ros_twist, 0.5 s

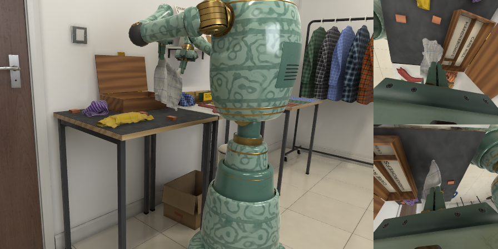R 504 -107 1025, -10 43 -90, -97 -24 -1, 2. L 509 45 1098, 20 -13 -97, 98 0 20, 2. Base. Camera -597 1108 1094, 64 -74 -22, -75 -66 4

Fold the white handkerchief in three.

right_twist: {linear: {x: 0.059, y: -0.042, z: 0.053}, angular: {x: -0.56, y: -0.19, z: -0.31}}
right_gripper: {position: 0.003}
left_twist: {linear: {x: 0.054, y: 0.012, z: -0.039}, angular: {x: 0.05, y: 0.13, z: 0.00}}
left_gripper: {position: 0.003}
cmd_vel: {linear: {x: 0.000, y: 0.000}, angular: {z: 0.000}}
